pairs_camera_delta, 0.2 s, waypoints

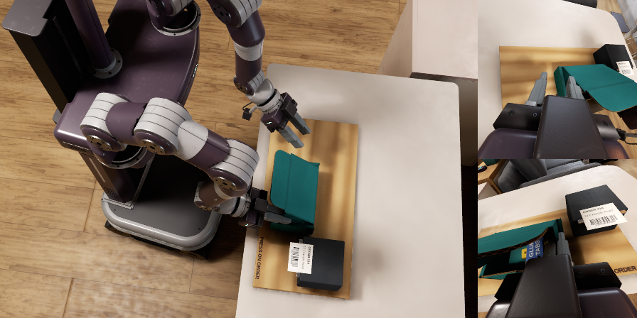R 123 155 1480, 89 29 35, -16 92 -36, 7. L 168 -60 1515, 64 65 41, -44 75 -50, 40. Base. Camera 1521, 0 -39 -92

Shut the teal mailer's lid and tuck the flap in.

R: position x=+0 y=+0 z=+0 rotation rx=+0.1 ry=+0.1 rz=+0.0 grip=-7 | L: position x=+33 y=+11 z=-5 rotation rx=-2.5 ry=-2.9 rz=+8.8 | base forward=+0 left=+0 turn_left=+0.0
